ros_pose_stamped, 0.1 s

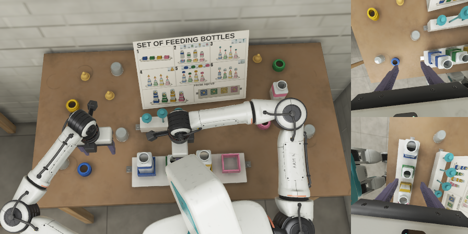R 389 -2 176, 1 0 -100, 98 -19 1, 78. L 450 261 177, 0 0 -100, -19 -98 0, 78. Base. Camera 0 84 1446, 37 -7 -93, -23 -97 -1
right_pose: {position: {x: 0.3885, y: -0.0018, z: 0.1760}, orientation: {x: 0.771, y: 0.636, z: 0.004, w: 0.000}}
right_gripper: {position: 0.0777}
left_pose: {position: {x: 0.4497, y: 0.2609, z: 0.1775}, orientation: {x: 0.995, y: -0.095, z: 0.000, w: 0.001}}
left_gripper: {position: 0.0778}
base: {forward: 0.0000, left: 0.0000, turn_left: 0.000}

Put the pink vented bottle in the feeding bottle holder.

right_pose: {position: {x: 0.4093, y: -0.0496, z: 0.1970}, orientation: {x: 0.769, y: 0.640, z: -0.002, w: -0.001}}
left_pose: {position: {x: 0.4499, y: 0.2604, z: 0.1775}, orientation: {x: 0.995, y: -0.095, z: 0.000, w: 0.001}}
base: {forward: -0.0001, left: 0.0000, turn_left: 0.000}
